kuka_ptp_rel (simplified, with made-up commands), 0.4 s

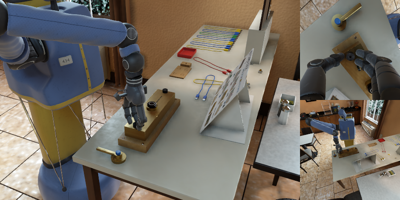R joints 127 28 -118 115 -68 25 13, 679 -95 109, 0 0 -100, -94 34 0, 31, tips 0 -28 177, 15 26 178, -15 26 178. Torso joints 486. Base. Camera 1390 -781 816, -58 63 -52, 74 67 -1

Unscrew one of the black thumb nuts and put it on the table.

PTP_REL {A1 -2.06, A2 1.12, A3 3.06, A4 -0.03, A5 -2.90, A6 -0.77, A7 41.13}
GRIP(31.4)
